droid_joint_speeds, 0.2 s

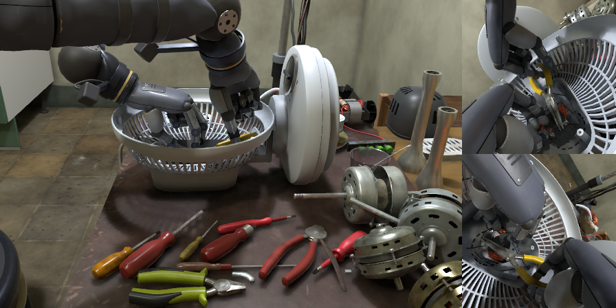R joints 84 2 -90 38 100 -60 -61, 696 11 90, 24 -21 -95, 5 98 -20, 0, tips 16 36 124, 16 57 126, 7 45 63, -10 43 56, -22 42 51. L joints 75 25 -100 100 -164 76 -84, 610 58 49, 32 3 -95, -94 -6 -32, 5, tips 15 -38 122, 24 -57 124, 6 -59 124, -10 -41 61, -21 -41 55. Torso joints 351. Camera 666 -646 396, 3 89 -45, 100 -2 2

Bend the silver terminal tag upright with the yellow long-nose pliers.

[0.05, -0.27, -0.10, -0.37, -0.10, -0.14, 0.08, 1.00, 0.000, 0.000, 0.000, 0.000, 0.000, 0.000, 0.000, 0.000, 0.000, 0.000, 0.000, 0.000, 0.000, 0.000, 0.000, 0.00, -0.01, 0.00, 0.00, 0.00, 0.00, 0.00, 0.97, 0.000, 0.000, 0.000, 0.000, 0.000, 0.000, 0.000, 0.000, 0.000, 0.000, 0.000, 0.000, 0.000, 0.000, 0.000, 0.000]
